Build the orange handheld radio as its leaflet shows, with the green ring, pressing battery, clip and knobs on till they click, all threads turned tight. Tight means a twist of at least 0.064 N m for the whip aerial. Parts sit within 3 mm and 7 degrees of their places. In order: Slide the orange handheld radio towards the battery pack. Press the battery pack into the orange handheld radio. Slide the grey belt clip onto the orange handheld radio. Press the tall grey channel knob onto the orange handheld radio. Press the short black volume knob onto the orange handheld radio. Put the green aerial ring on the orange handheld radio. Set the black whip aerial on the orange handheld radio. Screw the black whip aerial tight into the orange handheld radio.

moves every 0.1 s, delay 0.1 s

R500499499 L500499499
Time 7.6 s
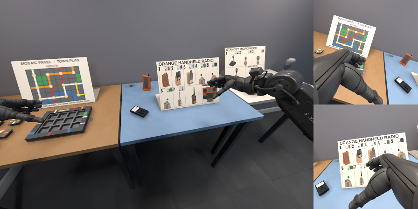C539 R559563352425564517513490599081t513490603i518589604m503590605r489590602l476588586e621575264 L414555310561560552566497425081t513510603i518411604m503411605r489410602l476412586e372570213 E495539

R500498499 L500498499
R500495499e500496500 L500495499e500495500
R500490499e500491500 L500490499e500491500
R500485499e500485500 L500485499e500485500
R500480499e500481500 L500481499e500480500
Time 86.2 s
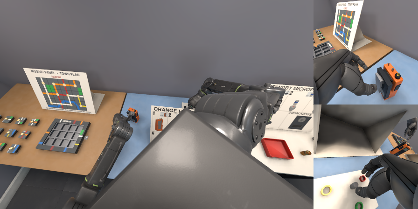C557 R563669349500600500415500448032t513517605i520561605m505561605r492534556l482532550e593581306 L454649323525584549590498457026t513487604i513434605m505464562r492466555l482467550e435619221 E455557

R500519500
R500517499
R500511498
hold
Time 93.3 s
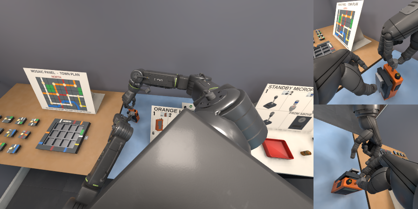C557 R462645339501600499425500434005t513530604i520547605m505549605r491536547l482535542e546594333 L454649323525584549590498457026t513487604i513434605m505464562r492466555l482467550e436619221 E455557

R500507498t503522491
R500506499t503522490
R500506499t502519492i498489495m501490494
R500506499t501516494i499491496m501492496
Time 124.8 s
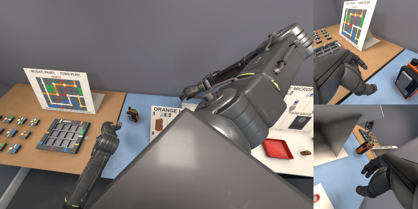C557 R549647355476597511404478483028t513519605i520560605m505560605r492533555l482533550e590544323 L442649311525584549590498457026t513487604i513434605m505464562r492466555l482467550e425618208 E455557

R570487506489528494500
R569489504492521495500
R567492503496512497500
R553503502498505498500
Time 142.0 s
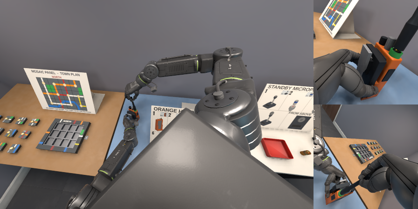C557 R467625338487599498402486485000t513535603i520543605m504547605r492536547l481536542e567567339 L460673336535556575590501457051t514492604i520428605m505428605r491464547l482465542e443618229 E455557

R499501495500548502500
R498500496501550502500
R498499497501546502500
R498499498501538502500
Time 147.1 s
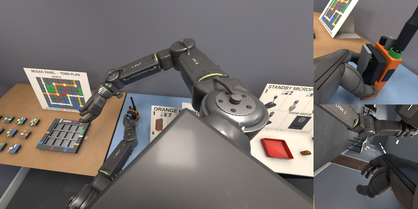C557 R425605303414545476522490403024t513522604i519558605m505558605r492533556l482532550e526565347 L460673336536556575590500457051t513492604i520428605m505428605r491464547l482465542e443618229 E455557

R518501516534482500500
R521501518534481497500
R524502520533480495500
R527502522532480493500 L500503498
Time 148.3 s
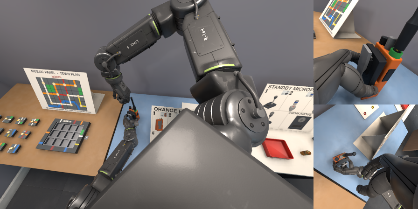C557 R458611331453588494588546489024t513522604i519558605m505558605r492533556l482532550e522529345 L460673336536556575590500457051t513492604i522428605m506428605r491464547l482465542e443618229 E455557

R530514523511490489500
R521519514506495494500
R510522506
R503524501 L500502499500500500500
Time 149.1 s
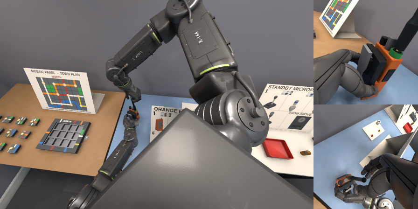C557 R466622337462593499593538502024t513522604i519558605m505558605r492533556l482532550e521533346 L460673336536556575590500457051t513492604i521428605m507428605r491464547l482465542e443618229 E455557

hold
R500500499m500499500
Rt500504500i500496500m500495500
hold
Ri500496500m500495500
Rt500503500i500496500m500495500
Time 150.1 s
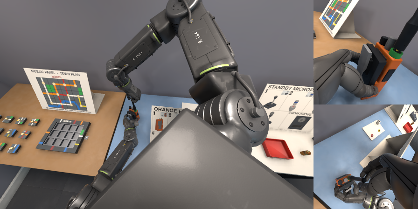C557 R466623337462593499593538502008t513528604i520550605m505548605r492533556l482532550e521533346 L460673336535556575590500457051t513492604i521428605m507428605r491464547l482465542e443618229 E455557

R499500499t499500500i500500499m500495500
Rt500504499i500497499m500499499
Rt501509497i499495498m500498498r500500498l500501498
Rt501510497i499494498m500498498l500500498
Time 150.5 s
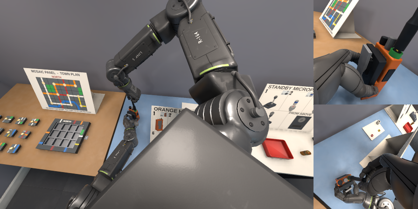C557 R466623337462593499593538502004t513529604i520549605m505543605r492533555l482532550e521533346 L460673336535556575590500457051t513492604i521428605m507428605r491464547l482465542e443618229 E455557

Rt501505498i499495498m500500499r500500497
Rt501506498i499494498m500499499l500500498
Rt501507498i499493498r500500498
Rr500500498l501501498
R500499499500501500500r500500498l501501498
Rm500499500r500500498
R500499499500509500500
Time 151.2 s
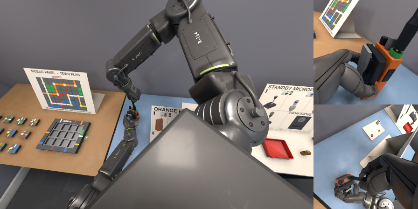C557 R466623337462593499593538502002t513531604i521548605m505542603r492533551l483534546e521533346 L460673336535556575590500457051t513492604i521428605m507428605r491464547l482465542e443618229 E455557

R500500498500521500500t502507498i498493498r500501498l500500498 Lt501463490m498518497
R500500497500538500500e499501500
R499500496500554500500
R498500496500564500500
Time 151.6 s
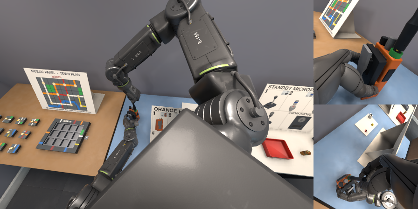C557 R466623337463593508591538480002t512531604i521547606m505542604r492534549l482534544e521533346 L460673336536556575590500457051t514492604i521428605m506428605r491464547l482465542e443618229 E455557

R498500496500569500500t503509497r499501499l500501500e510512504
R498500497500570500500t504510497i498493497m500499499e518519506
R497500497500570501500t504511496i498492497m500498499
R497500498500570501500t504512496r500501499l500501499e522518505
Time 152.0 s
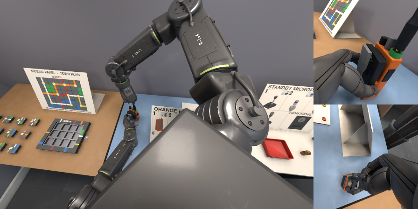C557 R466623337481593533547538420001t512531604i520547605m505542603r492535548l482535543e523537347 L460673336536556575590500457051t514492604i521428605m506428605r491464547l482465542e443618229 E455557

R497500499500570501500
R497500499500570501500t505511496r500501499
R497500500500569501500e518504501 L500503499
R497500500500561501500
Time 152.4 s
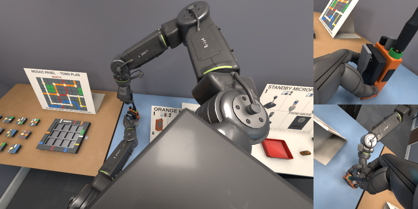C557 R466623337513593536469538413001t512531604i520546605m505541603r492536547l482536542e530541348 L460673336536556575590500457051t514492604i521428605m506428605r491464547l482465542e443618229 E455557

R498500501500549501500
R499500500500532501500
hold
hold
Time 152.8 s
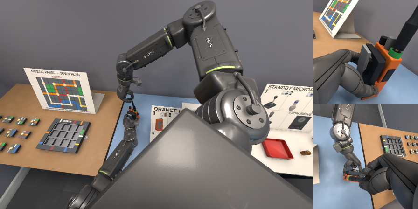C557 R465623337531593520423537449000t512531603i521547605m505541603r492536547l482536542e534541348 L460673336536556575590500457051t514492604i521428605m506428605r491464547l482465542e443618229 E455557

hold
hold
Rt504507498i498494498m500499500
Rt501502500i500499500m500499500
Rt500499500i500501500m500501500
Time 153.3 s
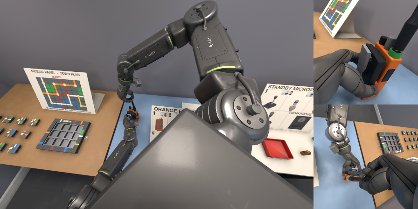C557 R465623337531593519421537452000t512531603i520547605m505542603r492536547l482536542e535541348 L460673336536556575590500457051t514492604i521428605m506428605r491464547l482465542e443618229 E455557

Rt500499500i500501500m500502500
R500500499t501499500i500502500m500503500
Rt501498500i500503500m500504501
Rt501494500i500508500m501511501r500500501l500499501
Ri499508499m500514502r500497503l500498504
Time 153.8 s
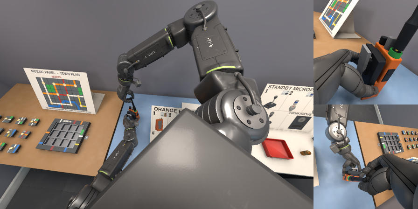C557 R465623337532593519421537452005t512528604i521549606m505543603r492536547l482536542e535541348 L460673336536556575590500457051t514492604i521428605m506428605r491464547l482465542e443618229 E455557

Rt500497501i499504500m500514502r500498505l500499503
Rm500506501r500499503l501499505
R500499499500497500500m500500501r500500502
R500499499500486500500m500497500r500501503l500499503
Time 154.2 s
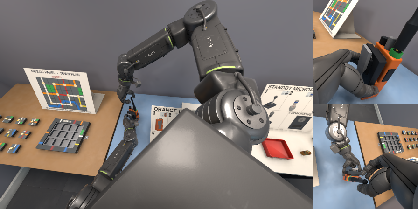C557 R465623337532593519421537452021t512523605i520556605m505558605r492534551l482534546e535541348 L460673336536556575590500457051t514492604i521428605m506428605r491464547l482465542e443618229 E455557

R501499498500471500500
R502499498500453500500r500500502l500500501
R502499497500440500500
R503500497500433500500r500500501l501500501
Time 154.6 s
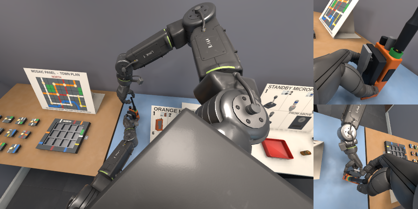C557 R466623337521593530446537424019t512524605i520555606m505555605r492534554l482533549e533543348 L460673336535556575590500457051t514492604i521428605m506428605r491464547l482465542e443618229 E455557

R503500498500431500500r500500501e485503500
R503500499500430500500
R503499500501430500500
R503500501501429500500e485494498
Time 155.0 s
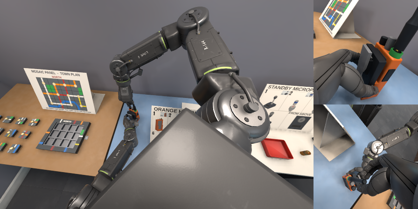C557 R466623337495593537512537408019t512524605i520555606m505555605r492534555l482533550e529544348 L460674336535556575590500457051t514492604i521428605m506428605r491464547l482465542e443618229 E455557

R503500501501430499500e484487497
R502500502500430499500e483483496
R501499503500430499500e487481496
R500499503500430500500
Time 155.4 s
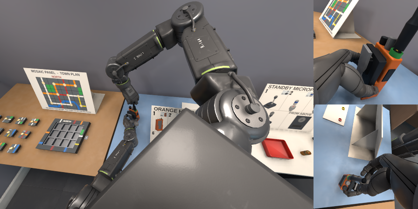C557 R466623337468593520578538450019t512524605i520555606m505555605r492534555l482533550e525540348 L460673336536556575590500457051t514492604i521428605m506428605r491464547l482465542e443618229 E455557

R500499503501430500500e498489498
R499499502501430500500
R499500502501430500500
R498500502500430500500e508495500
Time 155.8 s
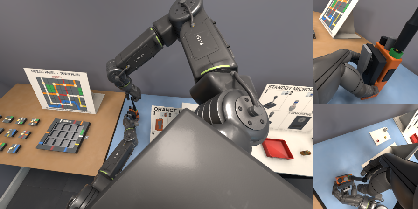C557 R466623338465593485585538538019t512524605i520555606m505555605r492534555l482533550e524536347 L460673336536556575590500457051t514492604i521428605m506428605r491464547l482465542e443618229 E455557

R497500502500430500500
R497499501500430500500
R497499500501430500500e517506502
R496499499501430500500e521512503
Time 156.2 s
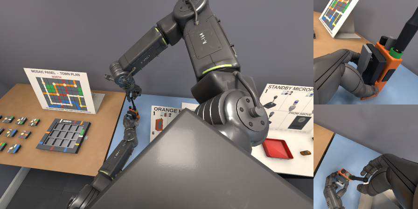C557 R466623338486592465535538586019t512524605i520555606m505555605r492534555l482533550e527535347 L460673336536556575590500457051t514492604i521428605m506428605r491464547l482465542e443618229 E455557

R496500498500430500500e525521504
R497500498500430500500e523519503
R498500498500430501500
R498499497500430501500e514510501
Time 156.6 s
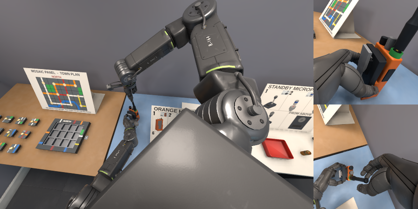C557 R466623337518592467457538582019t512524605i520555606m505555605r492534555l482533550e535540348 L460673336536556575590500457051t514492604i521428605m506428605r491464547l482465542e443618229 E455557

R498499496500434501500
R498499497500445501500
R499500497500459501500
R499500498500477500500
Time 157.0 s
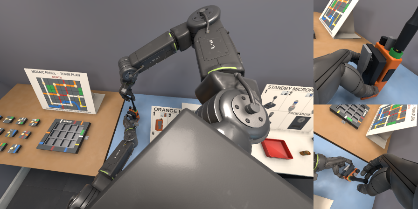C557 R465623337536593490411538525019t512524605i520555606m505555605r492534555l482533550e538543348 L460674336536556575590500457051t514492604i521428605m506428605r491464547l482465542e444618229 E455557

hold
hold
hold
Rt501503499i500498499m500499500
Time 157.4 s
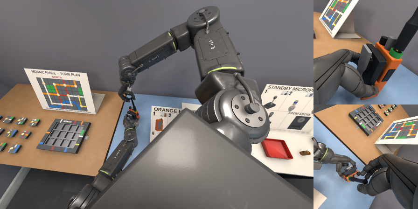C557 R465623337537593498408537507019t512524605i520555606m505555605r492534555l482533550e538544348 L460674336535556575590500457051t514492604i521428605m506428605r491464547l482465542e444618229 E455557

Rt501507499i500494499m500495500
R500499500t500506500i500495500
Rt500504500m500495500
Rt500498500i500496500m500495500
Ri500495500m500495500
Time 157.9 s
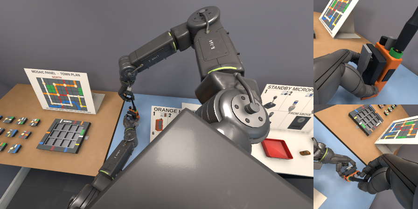C557 R465623337537593498408538507009t513528605i520550605m505550605r492534555l482533550e538543348 L460674336535556575590500457051t514492604i521428605m506428605r491464547l482465542e444618229 E455557

Ri500495500m500500499
Ri500495500m500501500
Rt500503500i500499500m500498500
Rt500507498i499499499m500495499r500500499l500500499
